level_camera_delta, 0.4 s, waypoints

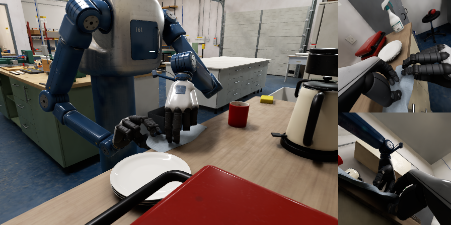R -52 332 676, 74 6 -67, 4 -100 -4, 31, tips 22 40 177, 34 92 178, 9 92 178, -14 57 94, -30 56 84. L 20 323 687, 0 100 -1, 11 1 99, 26, tips 21 -44 176, 34 -92 177, 9 -91 177, -14 -58 92, -30 -56 83. Camera 344, 0 32 95, 100 0 0

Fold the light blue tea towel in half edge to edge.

R500500500500500500485t500508500i500491500m500491500r500500500l500500500 L501505502501500500503t500502500i500500500m500500500r500500500l500500499
